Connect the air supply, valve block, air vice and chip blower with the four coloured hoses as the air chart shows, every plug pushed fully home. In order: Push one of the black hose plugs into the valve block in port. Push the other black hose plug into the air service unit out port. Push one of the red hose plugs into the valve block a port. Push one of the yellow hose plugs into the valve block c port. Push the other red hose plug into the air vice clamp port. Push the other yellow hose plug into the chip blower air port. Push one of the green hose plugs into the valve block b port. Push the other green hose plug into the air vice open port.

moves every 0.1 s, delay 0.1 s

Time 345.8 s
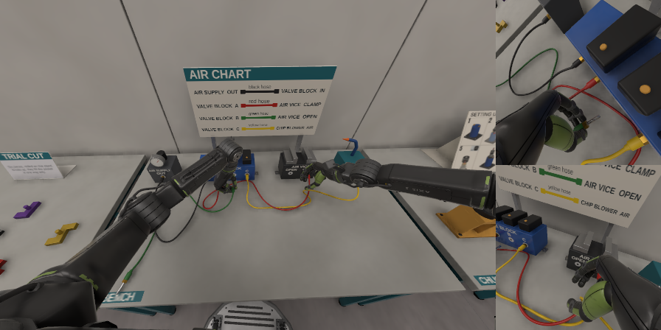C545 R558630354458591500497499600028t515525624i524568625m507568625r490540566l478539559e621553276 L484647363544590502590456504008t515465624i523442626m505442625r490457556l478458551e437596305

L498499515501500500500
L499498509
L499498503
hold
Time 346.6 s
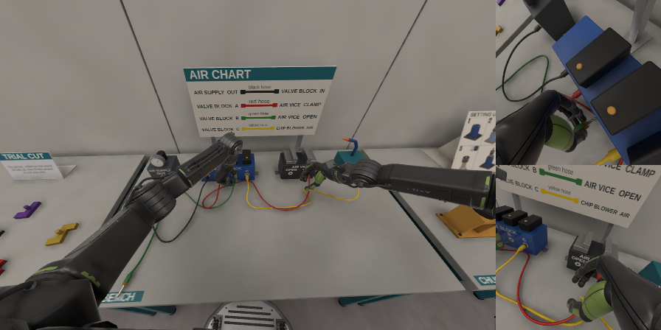C545 R558630354458591500497499600028t515525624i524568625m507568625r490540566l478539559e622553276 L484647370544590503590456503008t515465624i523442626m505442625r490457556l478458551e441593307

L499499503
L499499503
hold
hold
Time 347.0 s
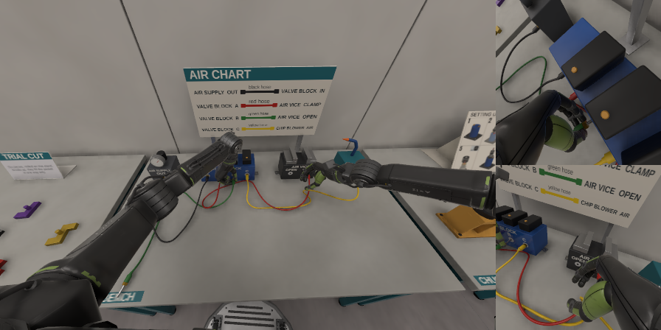C545 R558630354458591500497499600028t515525624i524568625m507568625r490540566l478539559e621553276 L484647372544590503590456503008t515465624i523442626m505442625r490457556l478458551e442592308

hold
L499499502
L499499505
L499499506
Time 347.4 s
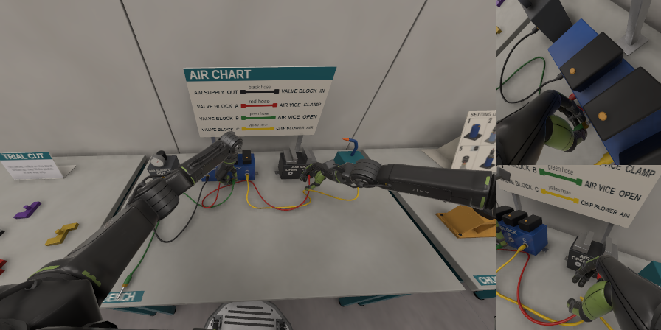C545 R558630354458591500497499600028t515525624i524568625m507568625r490540566l478539559e622553276 L484647373544590503590456503008t514465624i523442626m505442625r490457556l478458551e443591308

L499499506
L499498507m500514493
L500498507
L500498505
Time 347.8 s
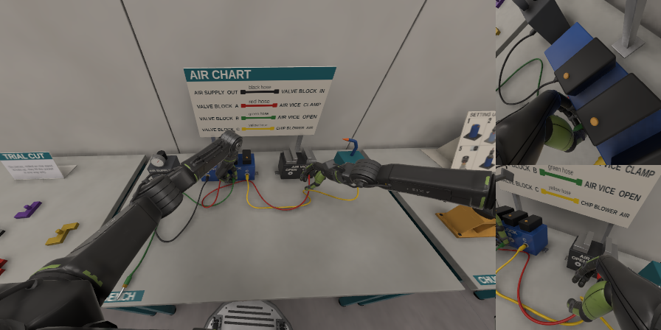C545 R558630355458591500497499600028t515525624i524568625m507568625r490540566l478539559e621553276 L484647375544590502590456504008t514465624i523442626m506442626r490457556l478458551e446590309

hold
hold
hold
L500498500t503486495i499508497m500507496
L500498498t500499500i500501500m500501500
